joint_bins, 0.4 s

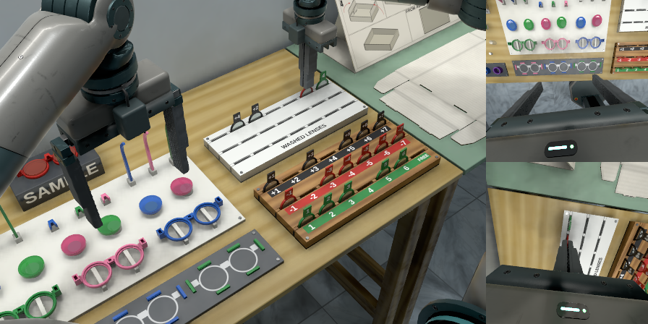R joints 89 38 -88 73 -91 91 -49, 726 -315 38, 0 0 -100, -99 11 0, 2. L joints 116 48 -87 111 114 -103 67, 511 247 263, 0 0 -100, 0 -100 0, 128. Torso joints 604. Base. Camera 49 437 771, 56 -45 -70, -66 -75 -5

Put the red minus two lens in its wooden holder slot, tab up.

140 129 132 133 134 141 133 0 128 128 128 128 128 128 128 255 128 128 128 128
